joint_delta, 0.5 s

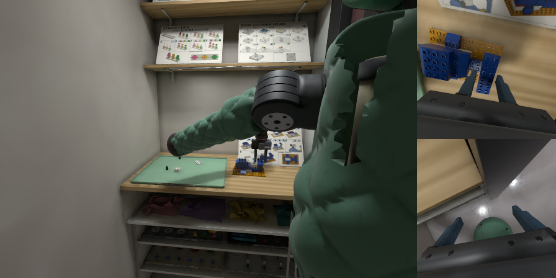R joints 60 39 -99 144 -146 98 -76, 423 -61 24, 34 0 -94, 0 -100 0, 110. L joints 47 55 -53 112 68 -98 57, 697 328 79, 0 1 -100, 15 -99 -1, 43. Torso joints 758. Base. Camera -505 241 472, 92 31 -22, 32 -95 0

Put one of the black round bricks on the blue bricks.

L505540520486528505424500 B500500500
